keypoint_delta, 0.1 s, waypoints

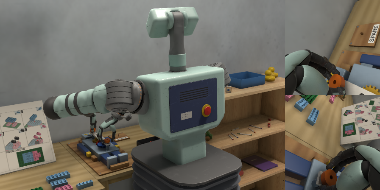R -174 655 1594, 1 100 1, -98 2 -17, 30, tips 12 18 104, 20 60 105, 6 61 105. L -260 654 1737, 0 100 -1, 3 -1 -100, 20, tips 13 -24 104, 20 -56 105, 4 -57 105. Base. Camera 754, 0 27 96, 100 2 0

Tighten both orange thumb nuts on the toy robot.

R499498501479501535517501462t500500500i501501500m500501500 L500500501480499522518499478t501483495i499509497m500509497 B500500500
